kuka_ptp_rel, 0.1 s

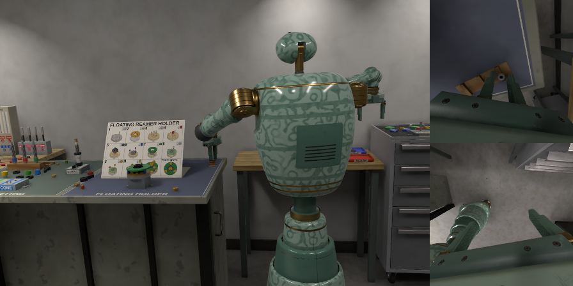R joints 92 -13 75 117 38 132 28, 321 -477 224, 0 0 -100, 0 -100 0, 110. L joints 59 31 -45 63 92 -118 -81, 569 319 23, -1 0 -100, 67 -74 -1, 26. Torso joints 383. Base. Camera -1421 539 511, 97 -12 -20, -13 -99 -6

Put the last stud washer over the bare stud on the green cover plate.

R: PTP_REL {A1 -0.02, A2 -0.04, A3 -0.02, A4 -0.04, A5 -0.01, A6 0.02, A7 0.06}
L: PTP_REL {A1 -0.10, A2 0.07, A3 0.02, A4 0.04, A5 -0.03, A6 0.08, A7 -0.07}
